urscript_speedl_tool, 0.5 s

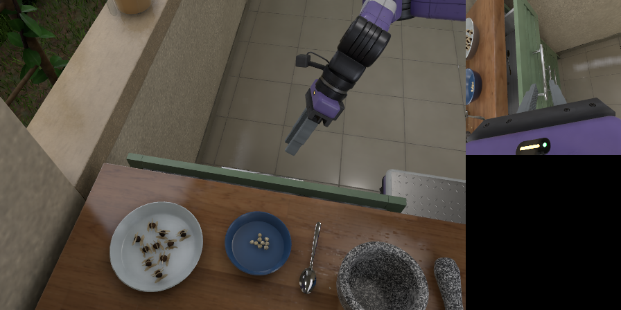R 101 714 494, -48 82 -32, 8 41 91, 30. Camera 837, -4 84 55, 100 5 0

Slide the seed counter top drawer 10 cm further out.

speedl(in_tool([0.005, 0.000, 0.024, -0.04, 0.02, 0.19]), a=5)
rq_move(186)
